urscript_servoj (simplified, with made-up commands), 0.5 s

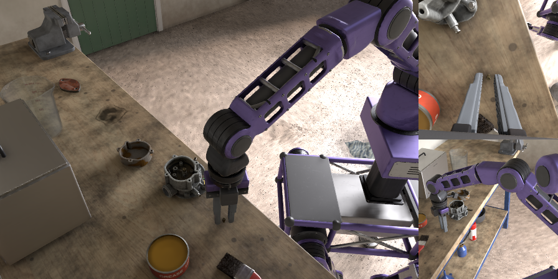R joints -39 48 1 68 -2 64 -63, 502 390 920, 1 -1 -100, -97 -23 0, 18. Torso joints 90. Camera 490 824 1548, 7 -73 -68, -100 -10 0
servoj([-0.6757, 0.8354, 0.0180, 1.1946, -0.0284, 1.1146, -1.1076])
rq_move(199)
set_torso([0.090])

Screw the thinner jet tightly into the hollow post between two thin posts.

servoj([-0.6648, 0.8340, 0.0314, 1.2002, -0.0394, 1.1099, -1.1612])
rq_move(255)
